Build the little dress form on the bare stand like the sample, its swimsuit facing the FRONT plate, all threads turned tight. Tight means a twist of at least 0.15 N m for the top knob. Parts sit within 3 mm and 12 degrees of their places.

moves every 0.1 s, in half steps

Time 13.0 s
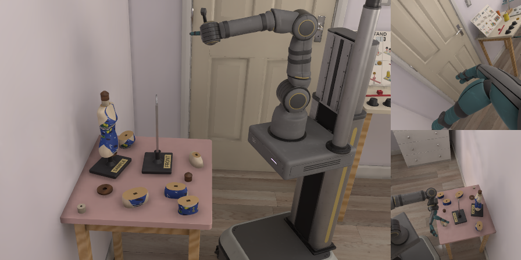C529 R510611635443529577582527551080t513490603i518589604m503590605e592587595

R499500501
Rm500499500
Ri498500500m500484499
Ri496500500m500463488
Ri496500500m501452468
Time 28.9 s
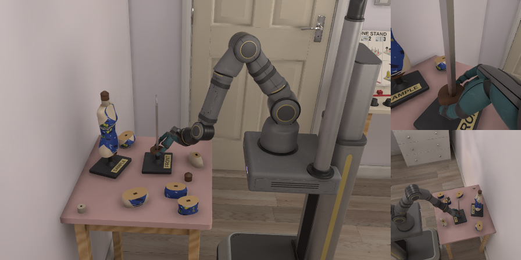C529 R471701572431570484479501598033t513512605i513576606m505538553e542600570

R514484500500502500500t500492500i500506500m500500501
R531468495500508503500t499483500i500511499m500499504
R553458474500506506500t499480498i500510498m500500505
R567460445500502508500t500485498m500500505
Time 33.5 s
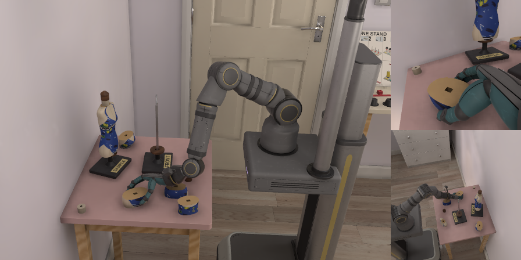C529 R457714518441562447433500574057t513505604i520575605m505575605e526620558

Rt500505500i500494500m500495500
R501498501t501500500i500499500m500495500
Rt500504500i500497500m500498499
Rt501514499i500493500m500495499
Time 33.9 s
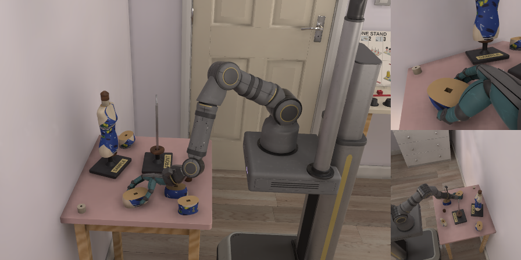C529 R457714518442562447433500574055t513505604i520574605m505572605e526620558

Rt501523498i499489500m500492499
Rt501524497i499489500m500491499
Rt501524496i499487499m500489498
Ri499486499m500488498
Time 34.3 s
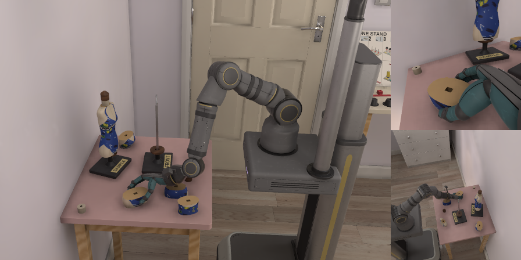C529 R457713518442562447433500574052t512508604i520573605m505572605e526620558

Rt502523497
R501498501
hold
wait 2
R493476507500492500500
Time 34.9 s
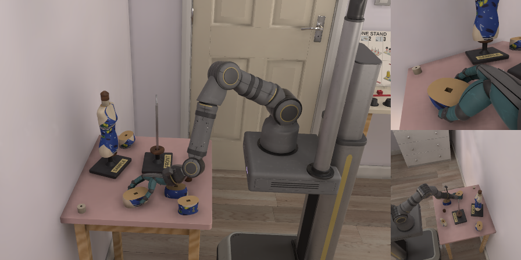C529 R457713518442562447433500574052t512507605i520573605m505572605e527620558

R484450515500482500500
R473414524499470499500
R467390529499462499500
R464372532500458500500
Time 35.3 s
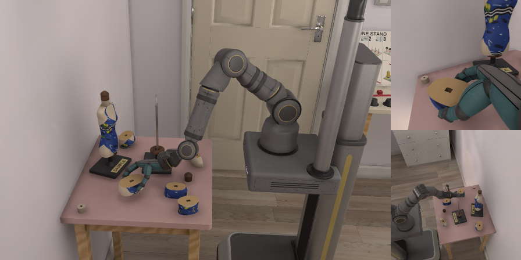C529 R453700521451561438422501562052t512507605i520573605m505572605e531611564

R464364535500456500500
R466362539500458500500
R467362544500464500500
R470364549500470500500
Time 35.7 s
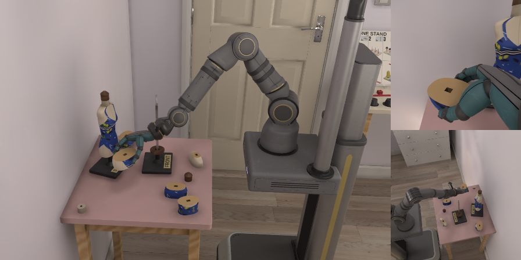C529 R448677527466561428410501543052t512507605i520573605m505571605e541601576

R473364552500476500500
R477366559500482500500
R484368566501486501500
R492372575501484501500
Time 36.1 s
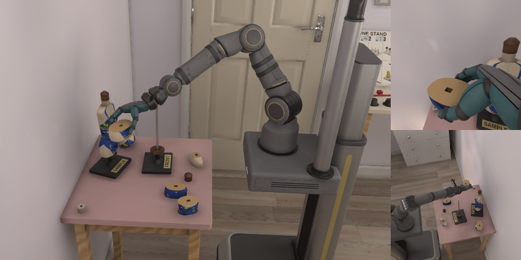C529 R445659534474562426406501534052t512507605i520573605m505571605e548599590

R502376582499478501500
R518386592497468500500
R532398601497458500500
R553422608499454501500
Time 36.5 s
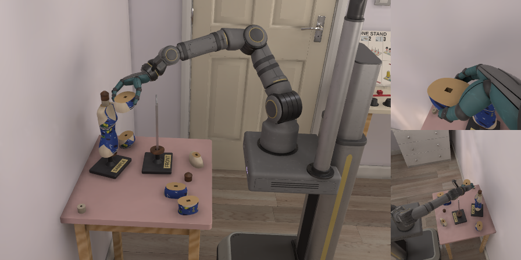C529 R449638550488562423401501516052t512507605i520573605m505571605e554606608

R568450609499452501500
R584480605499456501500
R590502597497460500500t503524496
R583516581497468500500
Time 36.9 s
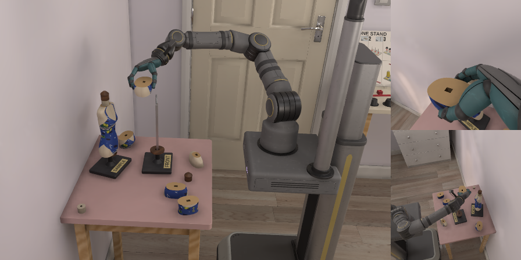C529 R462635568506562422400500493052t513507604i520573605m505571605e561617623

R569522561497476500500
R544518536
hold
hold
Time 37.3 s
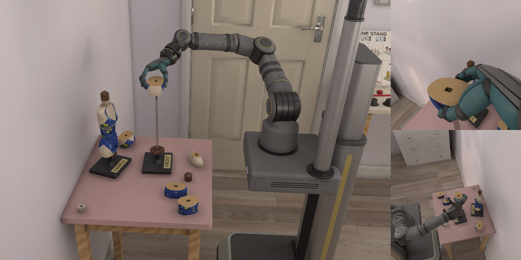C529 R470637574511561422401500485052t513508604i520573605m505571605e567622628

hold
R500502500
hold
R500506500499498499500
R497512500497494497500
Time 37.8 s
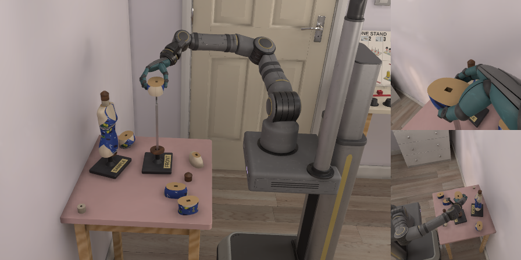C529 R470638574513561422401500484052t513508604i520573605m505571605e567622628

R497522500496494499500
R497530500
R500536500
R500538500
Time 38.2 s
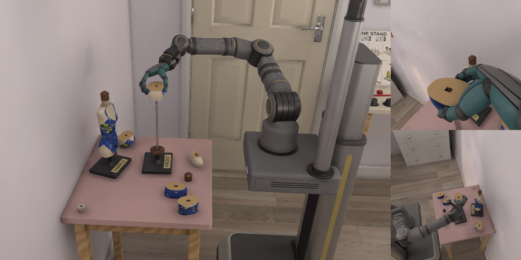C529 R470642574515560421402500482052t513508604i520573605m505571605e565625629

R500540500
R499540499
R499542499
R499542501
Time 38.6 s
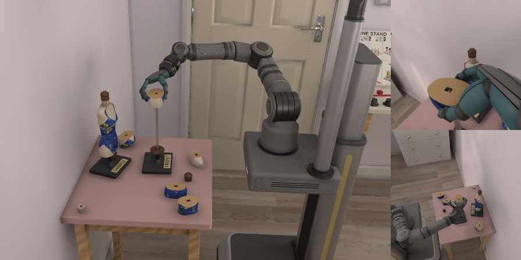C529 R470649574515559421402500482052t513508604i520573605m505571605e565628630

R500552500
R500572500
R500594500
R500614500
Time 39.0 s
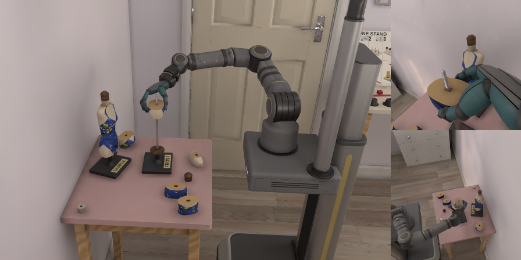C529 R470661574515559421402500482052t513508604i520573605m505571605e565632632

R500624500
R500628500
R500622500e487564510
R500612500e487562507
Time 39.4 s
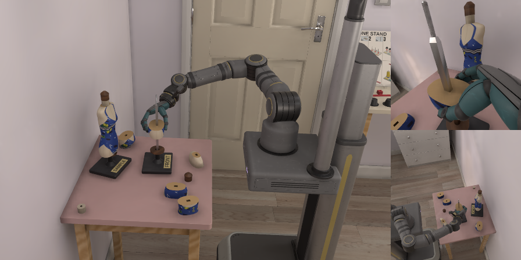C529 R470682574515559421402500482052t513508604i520573605m505571605e564641634

R500594500e490552504
R500576500e490542501
R500558500e492532500
R500540500e494526500
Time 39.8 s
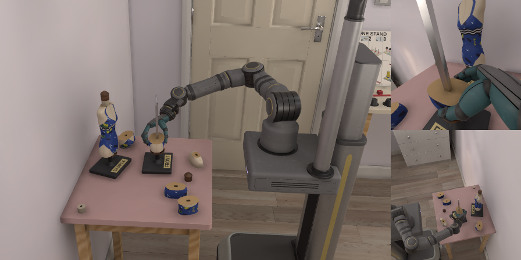C529 R470694574515559421402500482052t513508604i520573605m505571605e562649634

R500524500
R500512500
Rt501524496m500489498
hold
hold
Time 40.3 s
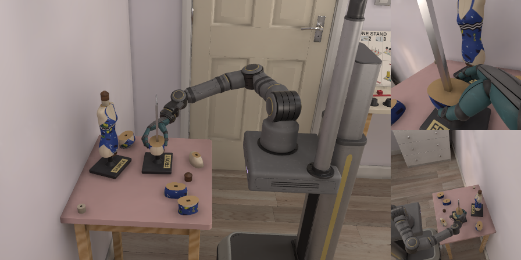C529 R470697574515560421402500482052t513508604i520573605m506571605e562651635

R500500500500498500500t500512499i499493500m500494499
Rt501500500i499500500m499500500
Rt500499500i500501500m500501500
R500500500500498500500t500499500i500502500m500502500
Rt500498500i500502500m500502500
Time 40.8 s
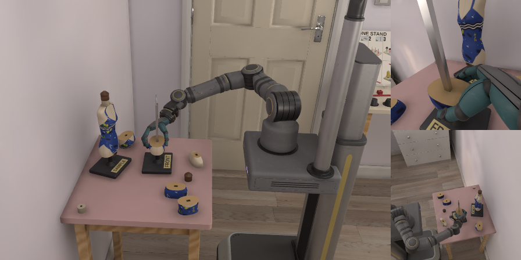C529 R470697574515560421402500481056t514505604i520575605m505574605e562652634

R499498504t500498500i500502500m500503500
R497488520506506500500t500491500i500507500m500508500
R497474540511516500500t499487500i500509501m500512500
R498460555520526503500t499488499i500511499m500511500
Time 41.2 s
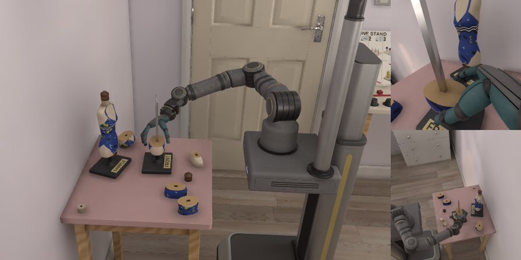C529 R469695578512562423401501485076t513495604i520584605m505583605e563649635

R502454562525534503500i500506499m500507500
R505454557528536500500
R510456547530538499500
R514460534528538497500
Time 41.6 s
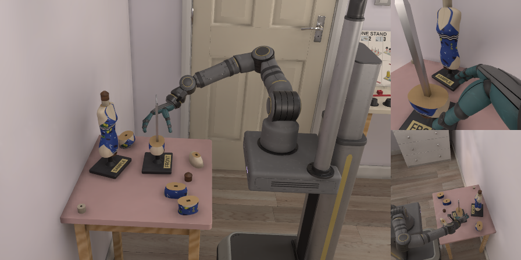C529 R470687587497574433400501506080t513491604i520588604m505588605e570633633

R515464524528540497500
R518468516528540495500
R520472509530538493500
R523474503528538492500
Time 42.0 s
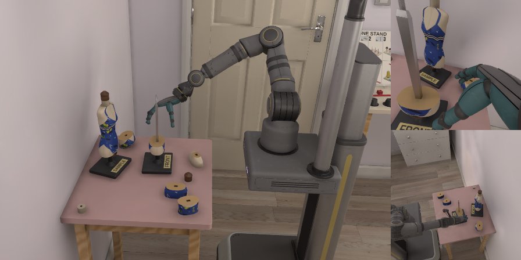C529 R473683590485584448404501528080t513491604i520588604m505588605e574610621

R523476497530538490500
R526476492528538489500
R527478487528538486500
R528478483527538485500
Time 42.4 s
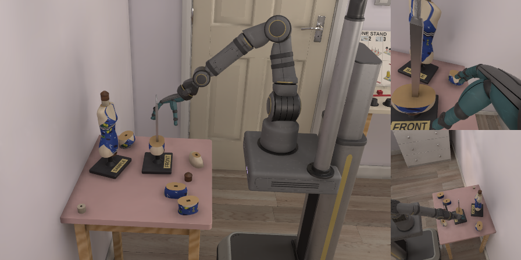C529 R477679589482592465412501548080t513491604i520588604m505588605e573592595

R530480479526538483500
R531480472527538482500e510490313
R536482462528536480500e517510315
R541488442528534478500e524530319
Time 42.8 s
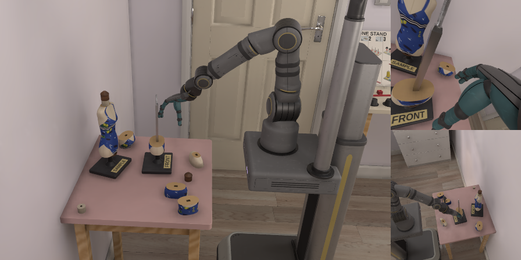C529 R482676585486598483425500566080t513491604i520588604m505588605e574588564

R544494420528530475500e530544336
R540504398526524475500e531554357
R532516381524520473500
R519532371523520472500
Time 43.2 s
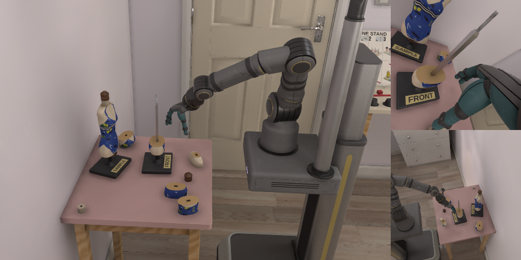C529 R489677569498600499435500576080t513491604i520588604m505588605e578596539

R505542369521522470500
R494548374521526470500
R485552383519530470500
R482552394517532469500
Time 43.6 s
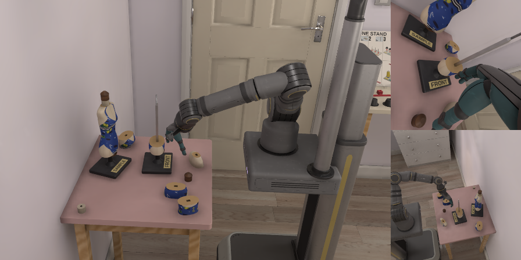C529 R489685548515598511447499585080t513491604i520588604m505588605e573609524

R478552404516534468500
R478552412514532466500
R477554419514530463500
R481556429513524462500
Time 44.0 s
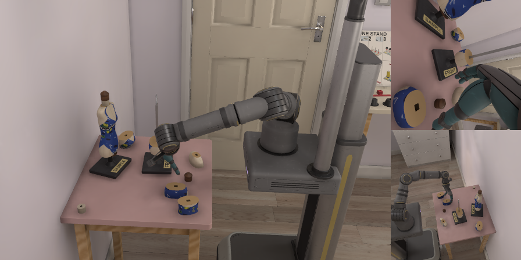C529 R486693534536592515463499593080t513491604i520588604m505588605e558625517

R486554443512520460500
R493538465509512472500
hold
R500504494
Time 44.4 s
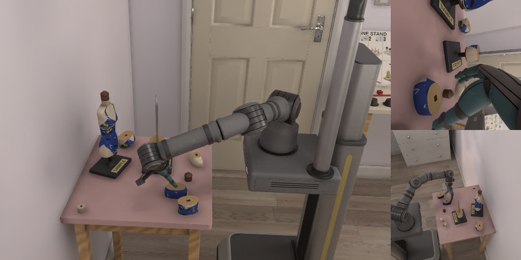C529 R485699528551585517470499595080t513491604i520588604m505588605e544638519

R500498500499500499500
hold
hold
R504518504t500507501i500492501m500495500
R510536504
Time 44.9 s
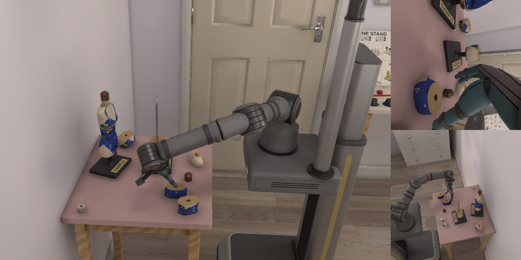C529 R485700528551585516470500595080t513492604i520587605m505587605e544639520

R514554506
R516558507t500501500i500499500m500500499
R516556507t500506501i499497501m500497500
R514550506499500501500t500501500i499500500m500498500e504508496
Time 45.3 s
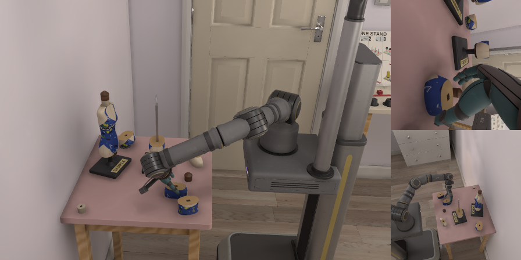C529 R488709528551584516470500595071t513498605i520580606m505583605e545642518

R510534504t500504500i500498500m500497500e503504497
Rt500509500i500495500m500495500
Rt500498500i500501500m500499500
hold
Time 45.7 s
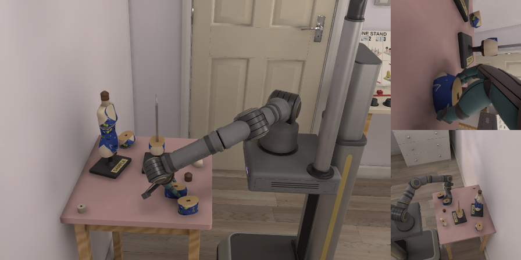C529 R489713529550585516470500595060t513505605i520577606m505579605e546642518

hold
hold
Rt500502499i500497499m500495500
Ri500497500
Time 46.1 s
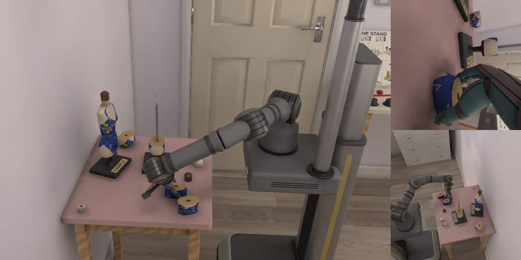C529 R489713529550585516470500595065t513500605i520578605m505578605e546642518

R499498501500498500500t500503500i500496500m500495500
Rt500505500i500495500m500495500
Rt500506500m500495500
R500500500500498500500t500504500i500496500m500495500
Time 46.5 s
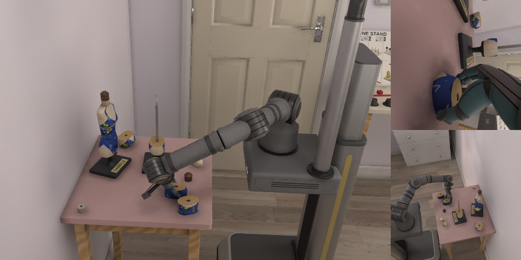C529 R489713529550585517469500595054t513505604i520573605m505572605e546642518

Rt500504500i500495500m500495500
R500500500500498500500t500505500i500495500m500495500
Ri501500500m500495500
Rt500499500i500501500m500495500
Rt501500500i500499500m501500500
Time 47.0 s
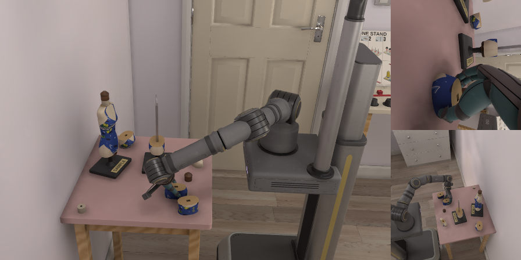C529 R489713529550585517468500595049t513507604i520572605m505566605e546642517

Rt501509500i500495500m500497499
Rt501519498i499491499m500494498
Rt501524496i499489499m499490497
R500486508500494500500i499489499
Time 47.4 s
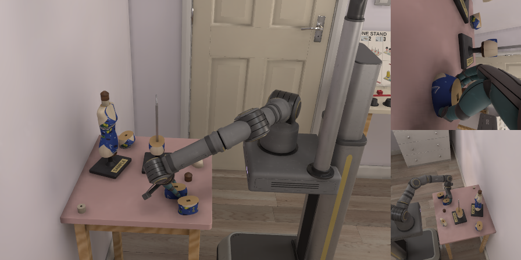C529 R489713529550585517468500595046t513509604i520570605m505566605e546642517

R501464518500484500500t501523496i499487499m500488497
R500432531500472500500
R501404541500462500500
R501384550500456500500t502523496
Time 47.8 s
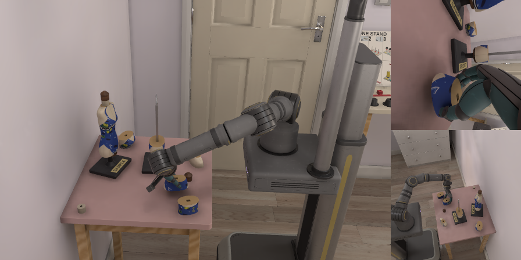C529 R489704533547585523456500590045t512509604i520570605m506565605e552635516

R501374552500452500500e572396513
R501368555501450499500e571394526
R500366554501448499500
R497366551501448499500
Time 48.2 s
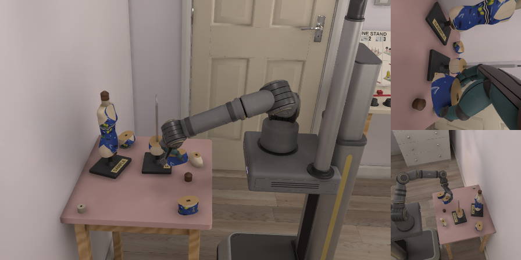C529 R489686540540585534436500577045t512509604i520570605m506565605e563618519

R495366549500448500500
R491370548500448500500
R487374547500448500500e552420578
R481380544501450499500e542428585
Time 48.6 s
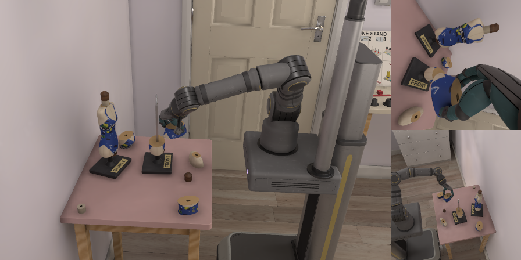C529 R487661549527585545414500551045t512509604i520569605m506565605e574603529

R476390544501450499500
R471400545501450499500
R466408548500448500500
R463418551500448500500
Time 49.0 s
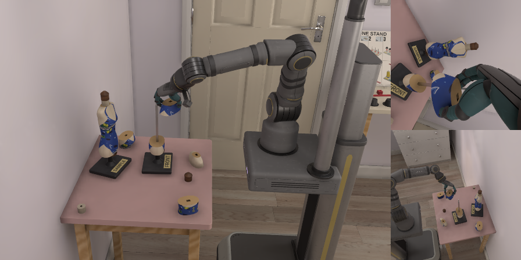C529 R482644556513585551403501524045t512509604i520569605m506565605e578593544

R460430553501448501500
R459450555501450501500
R461470555500450500500
R466492553500450500500
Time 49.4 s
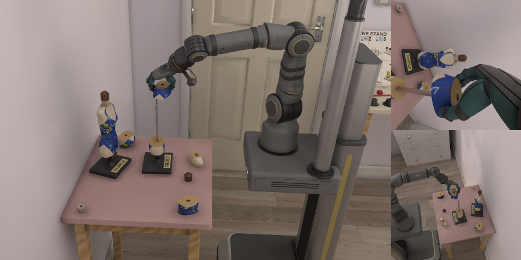C529 R475634565498585553400500495045t512509604i520569605m506565605e579589558

R470514552500452500500
R477522542501460501500
R486518528
hold
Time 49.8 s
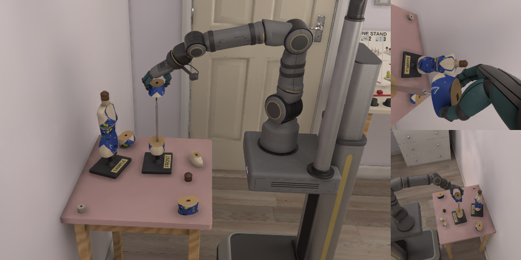C529 R471637572485585551404500472045t512509604i520569605m506565605e580588562

hold
hold
hold
R499504501497500500500
R497510503494500500500
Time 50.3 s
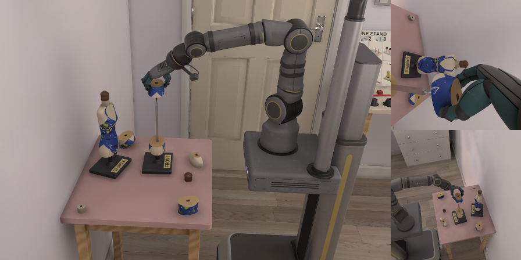C529 R471637572485585551404500471045t512509604i520569605m506565605e580588562

R497522503
R499532504496500501500
R500538503
R499538501
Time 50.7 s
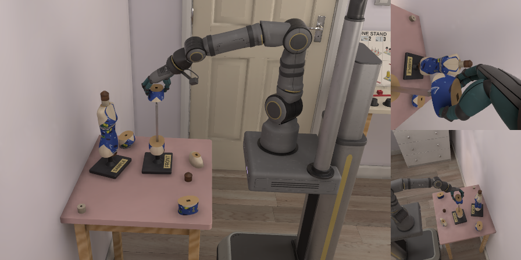C529 R471642572484586548404499471045t512509604i520569605m506565605e579588563

R499540501
R499540501
R499542501
R500548500t503523496m499489498
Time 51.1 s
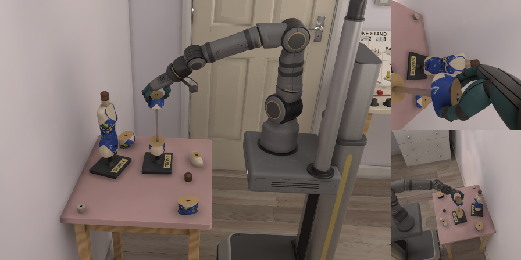C529 R470649572484586548404499471045t512509604i520569605m506565605e578588564

R499568501
R500590503
R500608503
R499616501
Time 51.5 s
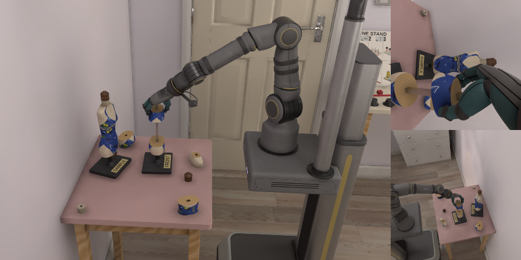C529 R471664572484586549404499471045t514509605i520570605m505565605e573588570

R499614499
R499606499
R499590499
R499574499
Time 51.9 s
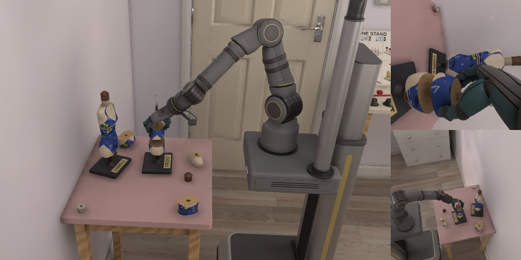C529 R470680572484586548404499471045t514509605i520570605m505565605e561591583

R500554500
R500536500
R500520500
Rt500523496
